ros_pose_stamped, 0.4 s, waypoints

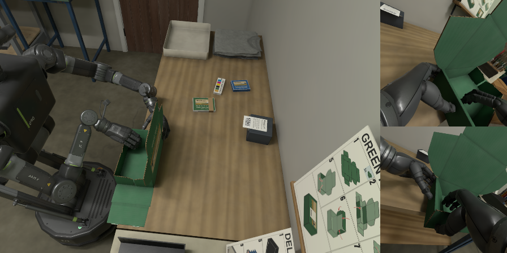R 417 62 843, 34 13 -93, 91 -28 29, 56, tips 13 10 124, 20 82 125, 4 82 125, -13 78 122, -27 80 110. L 507 99 858, -23 -86 -45, -97 23 6, 90, tips 14 6 124, 21 -99 125, 4 -99 125, -12 -99 122, -27 -98 106. Base. Camera 700 -602 1822, -2 62 -78, 100 9 4
right_pose: {position: {x: 0.4174, y: 0.0624, z: 0.8427}, orientation: {x: 0.780, y: 0.598, z: 0.176, w: 0.054}}
right_gripper: {position: 0.0564}
right_thumb: {thumb_x: 0.0133, thumb_y: 0.0105, thumb_z: 0.1239}
right_index: {index_x: 0.0204, index_y: 0.0819, index_z: 0.1252}
right_middle: {middle_x: 0.0042, middle_y: 0.0818, middle_z: 0.1248}
right_ring: {ring_x: -0.0126, ring_y: 0.0777, ring_z: 0.1219}
right_little: {little_x: -0.0271, little_y: 0.0798, little_z: 0.1096}
left_pose: {position: {x: 0.5072, y: 0.0989, z: 0.8576}, orientation: {x: 0.542, y: -0.658, z: 0.304, w: 0.425}}
left_gripper: {position: 0.0901}
left_thumb: {thumb_x: 0.0136, thumb_y: 0.0058, thumb_z: 0.1238}
left_index: {index_x: 0.0210, index_y: -0.0993, index_z: 0.1254}
left_middle: {middle_x: 0.0040, middle_y: -0.0993, middle_z: 0.1251}
left_ring: {ring_x: -0.0123, ring_y: -0.0990, ring_z: 0.1217}
left_little: {little_x: -0.0274, little_y: -0.0976, little_z: 0.1058}
base: {forward: 0.0000, left: 0.0000, turn_left: 0.000}

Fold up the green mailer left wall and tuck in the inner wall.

right_pose: {position: {x: 0.4165, y: 0.0694, z: 0.8152}, orientation: {x: 0.756, y: 0.637, z: 0.151, w: -0.005}}
right_gripper: {position: 0.0569}
right_thumb: {thumb_x: 0.0154, thumb_y: 0.0109, thumb_z: 0.1239}
right_index: {index_x: 0.0209, index_y: 0.0814, index_z: 0.1252}
right_middle: {middle_x: 0.0042, middle_y: 0.0819, middle_z: 0.1248}
right_ring: {ring_x: -0.0127, ring_y: 0.0775, ring_z: 0.1218}
right_little: {little_x: -0.0272, little_y: 0.0799, little_z: 0.1096}
left_pose: {position: {x: 0.5082, y: 0.0979, z: 0.8561}, orientation: {x: 0.537, y: -0.661, z: 0.300, w: 0.430}}
left_gripper: {position: 0.0747}
left_thumb: {thumb_x: 0.0178, thumb_y: 0.0033, thumb_z: 0.1249}
left_index: {index_x: 0.0201, index_y: -0.0927, index_z: 0.1262}
left_middle: {middle_x: 0.0040, middle_y: -0.0949, middle_z: 0.1252}
left_ring: {ring_x: -0.0122, ring_y: -0.0980, ring_z: 0.1218}
left_little: {little_x: -0.0276, little_y: -0.0992, little_z: 0.1056}
base: {forward: -0.0001, left: 0.0001, turn_left: 0.000}
